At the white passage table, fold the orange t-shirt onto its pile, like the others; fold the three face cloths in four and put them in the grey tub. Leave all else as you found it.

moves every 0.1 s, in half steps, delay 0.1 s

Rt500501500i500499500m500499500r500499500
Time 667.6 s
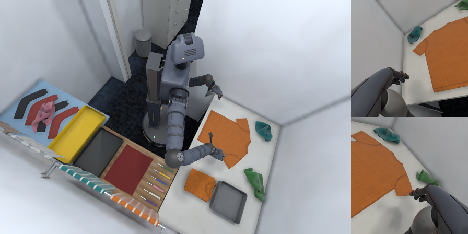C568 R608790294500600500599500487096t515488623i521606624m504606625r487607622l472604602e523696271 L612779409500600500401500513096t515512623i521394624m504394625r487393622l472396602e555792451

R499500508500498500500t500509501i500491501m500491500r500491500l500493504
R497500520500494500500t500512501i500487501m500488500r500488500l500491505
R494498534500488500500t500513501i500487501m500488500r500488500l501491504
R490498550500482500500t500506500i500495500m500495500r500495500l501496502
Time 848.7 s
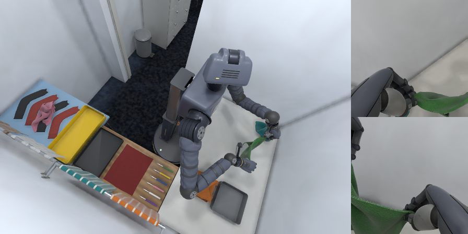C568 R660759276555581518577458452000t515542624i522550626m503549626r487547621l472549609e546725235 L683739315500600500411500546000t516463624i522448626m504452626r487453622l472451610e648742387

hold
hold
hold
hold
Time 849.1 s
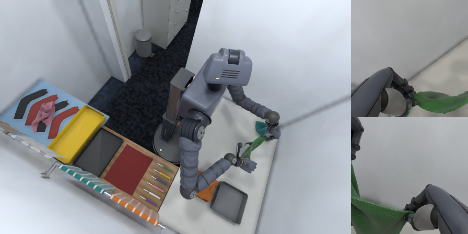C568 R660759276555581518577458452000t515542624i522550626m503549626r487547621l472549609e546725235 L683739315500600500411500546000t516463624i522448626m504452626r487453622l472451610e648742387

hold
hold
hold
hold
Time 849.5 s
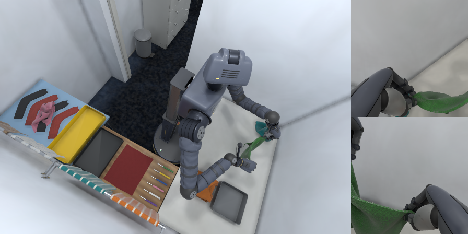C568 R660759276555581518577458452000t515542624i522551626m503549626r487547621l472549609e546725235 L683739315500600500411500546000t516463624i522448626m504452626r487453622l472451610e648742387

hold
hold
hold
hold
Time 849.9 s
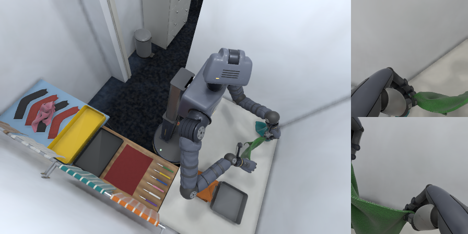C568 R660759276555581518577458452000t515542624i522551626m503549626r487547621l472549609e546725235 L683739315500600500411500546000t516463624i522448626m504452626r487453622l472451610e648742387

hold
R496500500499500502500 L497502503500498500500
R491498501497500503500 L492506505500496500500
R486498503496498505500 L486510510499494497500
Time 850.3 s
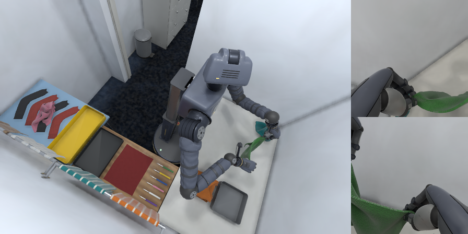C568 R659759276555582517577458452000t515542624i522551626m503549626r487547621l472549609e546725235 L682739315500600500411500545000t516463624i522448626m504452626r487453622l472451610e647742387

R479498505495498507500 L482514515499494497500
R475496504493498508500 L479516516499492497500
R475496506492498510500 L477518517501490498500
R475498506494498511500 L475518516501490498500
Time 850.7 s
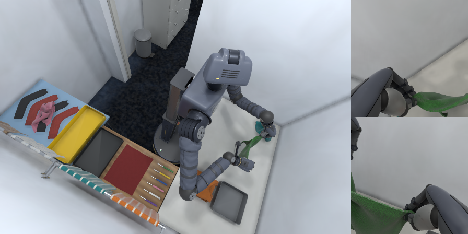C568 R654758276550585514580460455000t515542624i522551626m503549626r487547621l472549609e544723234 L678743318502600499408502540000t516463624i522448626m504452626r487453622l472451610e644745390

R473496505492498510500 L475520516499490497500
R473496505492498510500 L476520519499490497500
R473496505494498511500 L476518519499490497500
R475496506493498512500 L476518519501490498500
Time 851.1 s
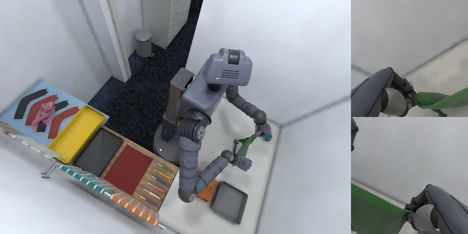C568 R648758277543590510583464458000t515543624i522551626m503549626r487547621l472549609e543721232 L673747322504600499406504533000t516463624i522448626m504452626r487453622l472451610e639748394

R475498506491498512500t507543472i495471484 L476520519501490498500
R473498503492500510500 L477520517499490497500
R473496505492500510500e499488491 L475518516499490497500
R473496505492498510500 L474518518499490497500
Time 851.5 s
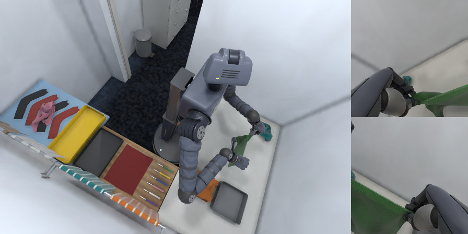C568 R642758278536593505586469460000t515543624i522551626m503549626r487547621l472549609e542719231 L668751326506600499403506526000t516463624i522448626m504452626r487453622l472451610e634751398

R475496506492498510500 L474520518499490497500
R477498504495498509500 L479518516501490498500
R480498503495498509500 L483514513501492498500
R485498501495500507500 L486510510501494498500
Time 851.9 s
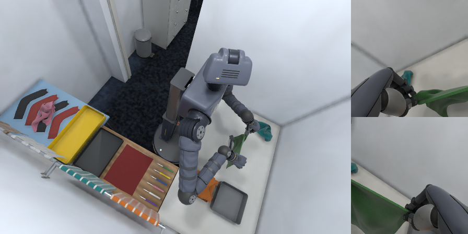C568 R636757279530596500589473463000t515543624i522551626m503549626r487547621l472549609e542718230 L662755330508600499402508518000t516463624i522447626m504452626r487453622l472451610e628753402

R489498500496500505500 L491508507501496498500
L496506505500498500500
hold
hold
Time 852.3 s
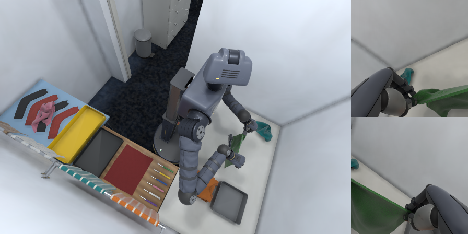C568 R634757279527596498590474464000t515543624i522551626m503549626r487547621l472549609e543717230 L660757331508600498402508516000t517463624i522447626m504452626r487453622l472451610e626754403

hold
hold
hold
hold
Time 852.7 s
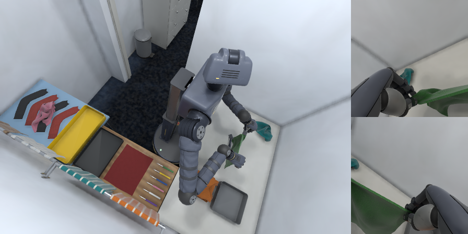C568 R634757279527596498590474464000t515543624i522551626m503549626r487547621l472549609e543717230 L660757331508600498402508516000t517463624i522447626m504452626r487453622l472451610e626754403

hold
hold
hold
hold
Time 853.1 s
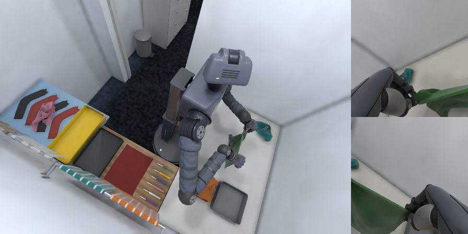C568 R634757279527596498590474464000t515543624i522551626m503549626r487547621l472549609e543717230 L660757331508600498402508516000t517463624i522447626m504452626r487453622l472451610e626754403

hold
hold
hold
hold
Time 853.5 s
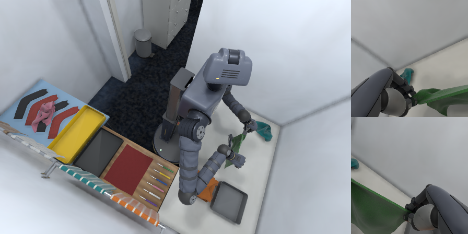C568 R634757279527596498590474464000t515543624i522551626m503549626r487547621l472549609e543717230 L660757331508600498402508516000t517463624i522447626m504452626r487453622l472451610e626754403

hold
hold
hold
hold
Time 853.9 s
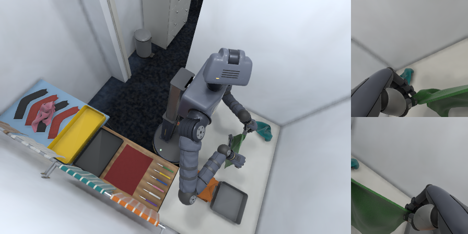C568 R634757279527596498590474464000t515543624i522551626m503549626r487547621l472549609e543717230 L660757331508600498402508516000t517463624i522447626m504452626r487453622l472451610e626754403

hold
hold
hold
hold
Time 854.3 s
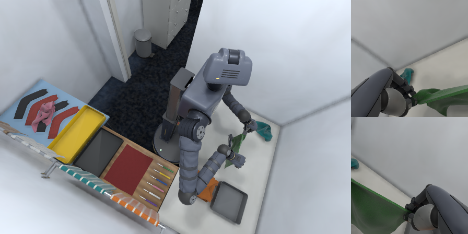C568 R634757279527596498590474464000t515543624i522551626m503549626r487547621l472549609e543717230 L660757331508600498402508516000t517463624i522447626m504452626r487453622l472451610e626754403

hold
hold
hold
hold
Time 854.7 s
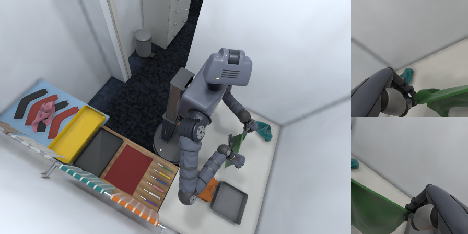C568 R634757279527596498590474464000t515543624i522551626m503549626r487547621l472549609e543717230 L660757331508600498402508516000t517463624i522447626m504452626r487453622l472451610e626754403

R496502500501500503500 L497504503
R490504503502500505500 L492510505500498500500
R485508505504500508500 L486518508501496503500
R482512508505500510500 L483526511501494503500e488504515
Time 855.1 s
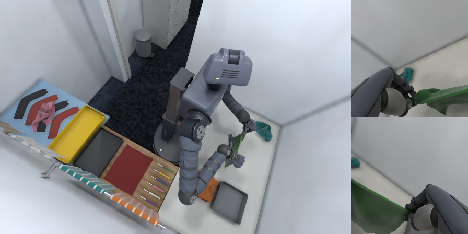C568 R633757280524597499590477464000t515543624i522551626m503549626r487547621l472549609e543717230 L659758331508600498401508515000t517463624i522447626m504452626r487453622l472451610e625754404

R485518507507500515500 L484534509501492503500
R492524504508500518500 L489540507502492505500
R506530496507500515500 L502544501502494507500
R516536491505500510500 L517542494502498507500
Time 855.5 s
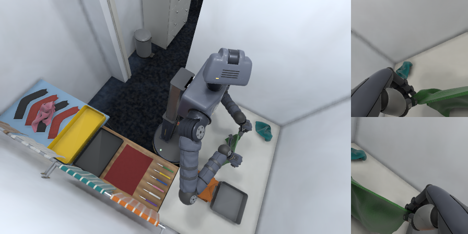C568 R630762281513599504592489463000t515543624i522551626m503549626r487547621l472549609e543717230 L656766333505600500401505509000t517463624i522447626m504452626r487453622l472451610e621755407

R524536487504500508500 L526538488502500507500
R529534485502500505500e516502502 L530534488500500506500
R532530482e518500502 L533530486
R535528481 L535528485
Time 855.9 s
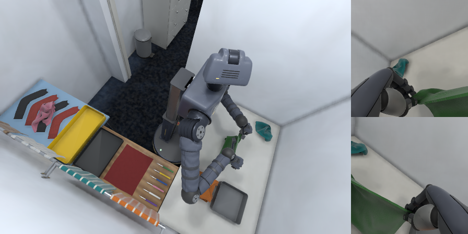C568 R635770279508600506593495463000t515543624i522551626m503549626r487547621l472549609e547719231 L661774330500600500400500509000t517463624i522447626m504452626r487453622l472451610e621755406

R535526481 L536526483
R535524479 L539526482
R535524479 L539524482
R537524480 L539524482
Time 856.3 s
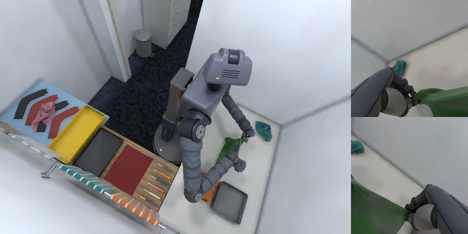C568 R642776275508600506593495463000t515543624i522551626m503549626r487547621l472549609e550720232 L669780326500600500400500509000t517463624i522447626m504452626r487453622l472451610e623755404

R537524480 L539524482e521494484
R537522480 L539522482e523492485
R537522480500500500500 L539522482
R538522478 L539524482
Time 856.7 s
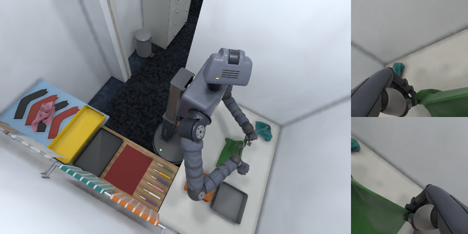C568 R650781271508600506593495463000t515543624i522551626m503549626r487547621l472549609e555722234 L677785322500600500400500509000t517463624i522447626m504452626r487453622l472451610e627754400

R537522480 L539524482
R537522480 L539522482
R537524480e527502508 L539524482e530488483
R537522480e529500509 L539524482e541482487
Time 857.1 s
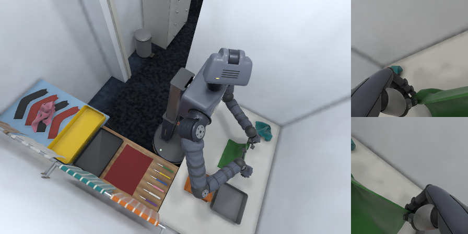C568 R658786267507600506593495463000t515543624i522551626m503549626r487547621l472549609e560723236 L685790318500600500400500509000t517463624i522447626m504452626r487453622l472451610e630752396

R538522478e527502512 L540522483e533482485
R537522480e527504514 L539522482
R533520480e526504512 L533520485
R528516483e522502510 L528516487
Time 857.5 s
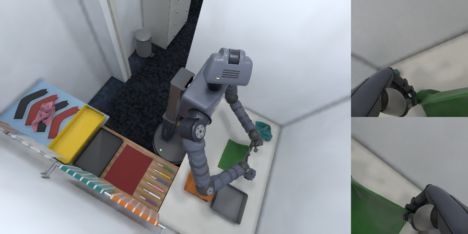C568 R667791263507600506593495463000t515543624i522551626m503549626r487547621l472549609e567723239 L693795314500600500400500509000t517463624i522447626m504452626r487453622l472451610e637749392

R522510487 L523512489
R514508490 L517508494
R508504495 L509504499
hold
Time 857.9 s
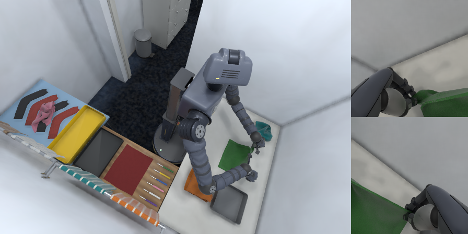C568 R671794260508600506593495463000t515543624i522551626m503549626r487547621l472549609e571724241 L697798311500600500400500509000t517463624i522447626m504452626r487453622l472451610e639748388

hold
hold
R494500500499502497500 L497500501500498500500
R489502502496502492500 L492500504500496500500
R481502506496502488500 L486500508500494500500
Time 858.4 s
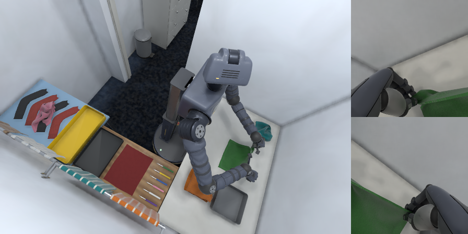C568 R671793260509599506592494462000t515543624i522551626m503549626r487547621l472549609e570724241 L697798311500600500400500509000t517463624i522447626m504452626r487453622l472451610e638748388

R475502510495502485500 L479500511502494501500
R468504512492502482500 L472502513502492501500
R465506515491502479500 L467504514500490500500
R460508515491504478500 L464506517500490500500
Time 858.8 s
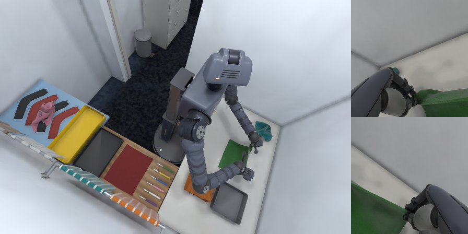C568 R666794262520598501591482462000t515543624i522551626m503549626r487547621l472549609e562729241 L692798313500600500400500504000t516463624i522447626m504452626r487453622l472451610e636749389

R460508517491504478500e445530516 L464506517501490498500
R460512517491504479500e448528519 L464510517501492496500
R461518518490504481500e450530524 L464514517501492496500
R461522518490504481500e453530530 L466518517501492498500
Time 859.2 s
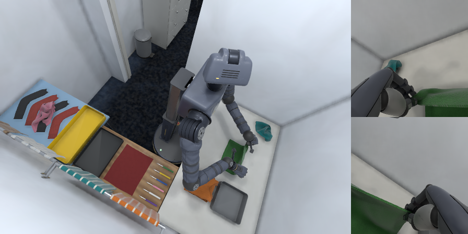C568 R658796266535593493585465461000t515543624i522551626m503549626r487547621l472549609e550736245 L684799317501600500400501497000t516462624i522448626m504452626r487453622l472451610e630752392

R464522517492502482500e457526529 L467520515501494498500
R464524517492502482500e461524530 L468522516500494496500
R467526515492504482500e467524532 L467522515500492496500
R467530515491504484500e472522530 L469524514501494498500
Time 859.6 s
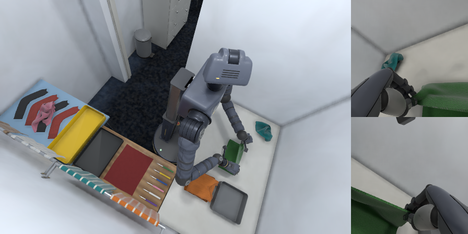C568 R650801269547587486579451462000t515543624i522551626m503549626r487547621l472549609e540742251 L677804320504600500400504491000t516462624i522448626m504452626r487453622l472451610e624755395

R467530515493502485500 L472526513501494498500
R468530516493500485500 L474526514501494498500
R471532515492500486500 L474526512501494498500
R472534513492500486500 L477530511501494498500
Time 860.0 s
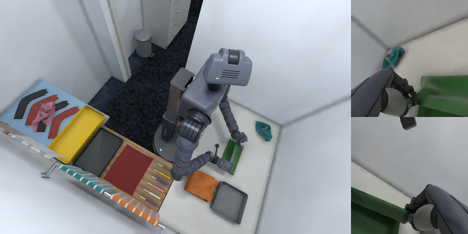C568 R643807272557580481571440463000t515543624i522551626m503549626r487547621l472549609e535746258 L670809323505600501401505486000t516462624i522448626m504452626r487453622l472451610e619756397

R474534512492500486500 L479530511
R477532511493500489500 L481528510500496500500
R481528510495500490500 L486524510501496498500e495500502
R486522508496500492500 L489520507501496498500
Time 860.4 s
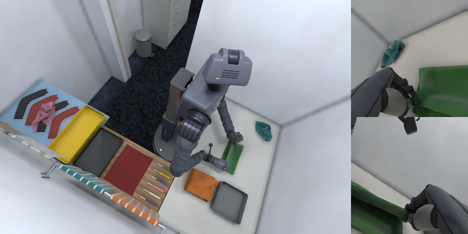C568 R637814275564573476565432467000t515543624i522551626m503549626r487547621l472549609e534749263 L665815325506600501402506483000t516462624i522448626m504452626r487453622l472451610e615757398

R492516505498498495500 L494512504
R495508502 L495506502
hold
L500500500
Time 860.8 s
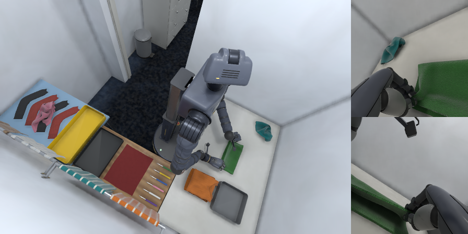C568 R636818276568569476562428469000t515543624i522551626m503549626r487547621l472549609e535750265 L664818326507600501402507481000t516462624i522448626m504452626r487453622l472451610e614757398

hold
hold
L500502500
R501502498 L500506500
R498506499 L499508502
